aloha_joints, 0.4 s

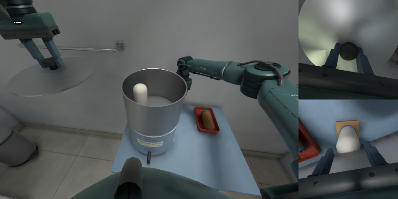R joints 88 27 -105 53 -81 76 -131, 609 -250 802, 0 1 -100, 42 91 1, 68. L joints 121 44 -96 85 -68 107 -137, 476 245 1101, 0 -1 -100, 0 100 -1, 35. Torso joints 317. Base. Camera 112 -10 1251, 73 -9 -68, -13 -99 0
[2.117, 0.760, -1.683, 1.479, -1.188, 1.859, -2.385, 0.32, 1.540, 0.478, -1.837, 0.918, -1.414, 1.328, -2.281, 0.62, 0.317, 0.000, 0.000, 0.000]

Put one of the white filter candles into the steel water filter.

[2.118, 0.759, -1.682, 1.478, -1.187, 1.861, -2.384, 0.00, 1.470, 0.450, -1.838, 0.859, -1.424, 1.271, -2.305, 0.62, 0.318, 0.000, 0.000, 0.000]
